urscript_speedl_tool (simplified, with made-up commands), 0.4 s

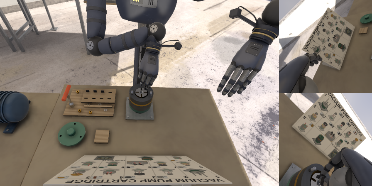R 64 475 466, -18 98 -10, -4 -11 -99, 0, tips 15 39 124, 17 55 125, 6 44 68, -10 41 60, -21 40 55. L 323 340 378, 0 100 -1, 62 0 78, 96, tips 15 26 114, 21 -121 115, 4 -121 116, -12 -122 112, -28 -117 93. Base. Camera 1490, 5 75 66, 100 -6 0

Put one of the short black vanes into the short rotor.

right: speedl(in_tool([0.004, -0.005, 0.017, 0.05, 0.01, -0.01]), a=5)
right: rq_move(255)
right: set_thumb([0.000, 0.000, 0.000])
right: set_index([0.000, 0.000, 0.000])
right: set_middle([0.000, 0.000, 0.000])
right: set_ring([0.000, 0.000, 0.000])
right: set_little([0.000, 0.000, 0.000])
left: speedl(in_tool([0.000, 0.000, 0.000, 0.00, 0.00, 0.00]), a=5)
left: rq_move(0)
left: set_thumb([0.000, 0.000, 0.000])
left: set_index([0.000, 0.000, 0.000])
left: set_middle([0.000, 0.000, 0.000])
left: set_ring([0.000, 0.000, 0.000])
left: set_little([0.000, 0.000, 0.000])
set_base([0.000, 0.000, 0.000])
